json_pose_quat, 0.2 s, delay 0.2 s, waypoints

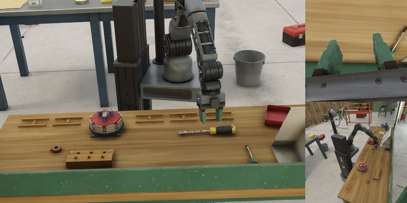R 256 -425 914, 4 -16 -99, 90 44 -4, 54. Base. Camera 357 -1747 1740, -21 84 -49, 98 22 -4
{"arm": {"position": [0.256, -0.425, 0.914], "rotation": [0.059, 0.526, 0.847, -0.059], "gripper": 0.054}, "base": [0.000, 0.000, 0.000]}

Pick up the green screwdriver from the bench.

{"arm": {"position": [0.288, -0.454, 0.914], "rotation": [0.058, 0.287, 0.951, -0.093]}}
